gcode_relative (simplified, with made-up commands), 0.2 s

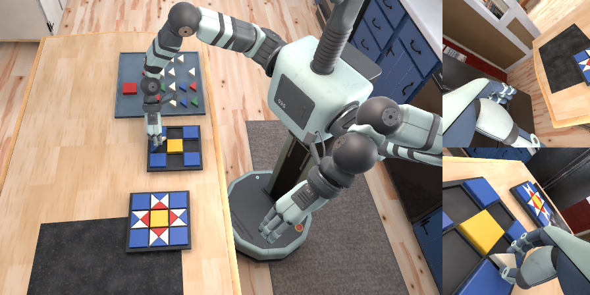R 490 -267 43, 0 0 -100, 49 87 0, 18, tips 13 23 104, 20 54 105, 6 54 105, -8 36 47. L 474 282 411, -1 1 -100, -100 0 1, 81, tips 13 10 103, 18 -89 104, 3 -89 105, -11 -90 102. Base. Camera 760 390 1021, -38 -42 -82, -82 57 8

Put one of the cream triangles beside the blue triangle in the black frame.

T1 G91 G1 X0.2 Y0.2 Z-2.9 A0.0 B0.0 C0.0 S3.2
T2 G91 G1 X0.3 Y-0.1 Z0.0
